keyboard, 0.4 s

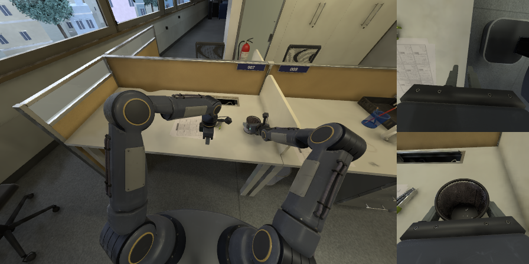R 360 632 641, -6 50 86, 100 1 7, 89. L 49 554 437, 0 100 -1, -12 -1 -99, 21. Camera 1436, 0 74 67, 100 0 0

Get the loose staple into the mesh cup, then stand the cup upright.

R> r1 s1 z21
